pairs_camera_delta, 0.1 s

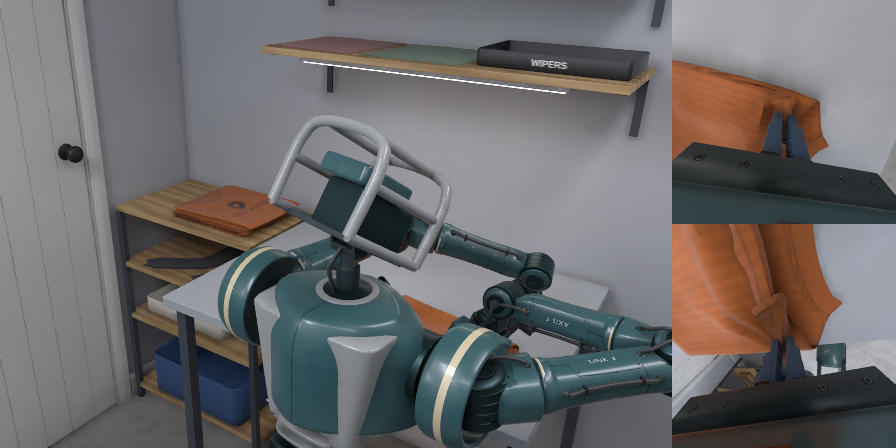R 229 307 1253, -36 81 46, 71 56 -43, 8. L 360 246 1406, -18 73 66, 74 55 -40, 7. Base. Camera 1601, 2 -92 -38

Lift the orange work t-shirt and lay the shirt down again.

R: position x=+3 y=+8 z=+0 rotation rx=+1.0 ry=-0.6 rz=+1.6 grip=-2 | L: position x=+2 y=+8 z=+1 rotation rx=+1.9 ry=-0.3 rz=+1.0 grip=-2 | base forward=+0 left=+0 turn_left=+0.0
